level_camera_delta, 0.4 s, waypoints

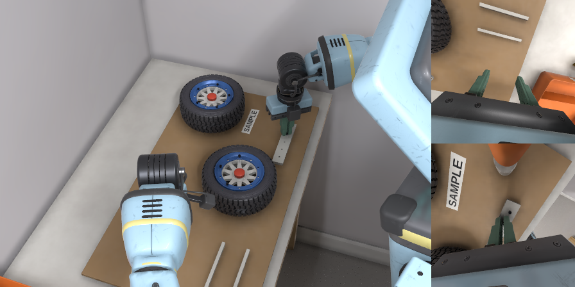R 154 1044 1002, -1 100 0, 96 1 29, 5. L -129 930 593, 0 100 -1, -33 -1 -94, 57. Base. Camera 1078, -3 74 68, 100 4 0

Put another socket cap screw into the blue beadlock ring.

R500465500500500500495 L500500500500500500500 B500500500
